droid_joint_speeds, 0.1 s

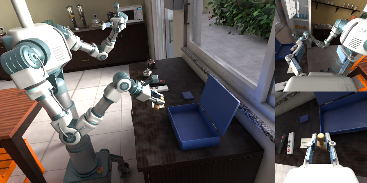R joints 13 9 -2 120 -161 84 21, 540 -207 122, 73 22 -65, -3 -94 -34, 25. L joints 38 37 -8 115 -47 83 -33, 353 132 412, -28 -96 -7, -96 28 9, 96. Torso joints 469. Camera 425 -899 582, 2 87 -50, 99 -9 -12

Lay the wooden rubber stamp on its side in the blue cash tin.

[0.51, 0.29, -0.18, -0.43, 0.27, 0.42, 0.81, 0.83, -0.03, 0.00, 0.01, 0.01, 0.00, 0.00, -0.02, 0.00, 0.008]
